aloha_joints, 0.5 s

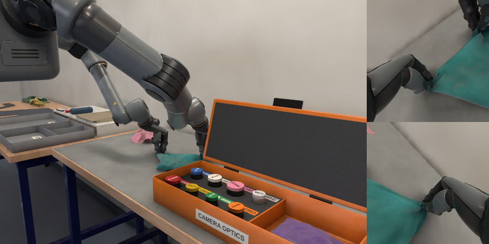R joints 41 39 -70 76 23 -37 58, 652 -139 36, 3 0 -100, 97 22 3, 0, tips 16 39 124, 24 50 125, 6 46 124, -14 42 56. L joints 76 27 -122 86 29 -54 131, 571 38 18, 1 -1 -100, -98 -22 -1, 0, tips 17 -37 124, 24 -55 125, 6 -53 126, -13 -40 66. Torso joints 821. Camera -159 -885 397, 67 71 -21, 73 -68 0
[1.319, 0.470, -2.130, 1.505, 0.509, -0.948, 2.288, 0.00, 0.017, -0.037, 0.124, 0.024, -0.055, 0.125, 0.006, -0.053, 0.126, -0.013, -0.040, 0.066, 0.723, 0.686, -1.228, 1.332, 0.397, -0.649, 1.016, 0.00, 0.016, 0.039, 0.124, 0.024, 0.050, 0.125, 0.006, 0.046, 0.124, -0.014, 0.042, 0.056, 0.821]

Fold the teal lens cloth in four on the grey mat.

[1.316, 0.469, -2.129, 1.509, 0.508, -0.950, 2.291, 0.00, 0.018, -0.052, 0.120, 0.024, -0.045, 0.123, 0.006, -0.044, 0.122, -0.013, -0.040, 0.064, 0.723, 0.686, -1.228, 1.332, 0.398, -0.648, 1.015, 0.00, 0.019, 0.058, 0.116, 0.023, 0.040, 0.121, 0.006, 0.039, 0.120, -0.013, 0.042, 0.056, 0.821]
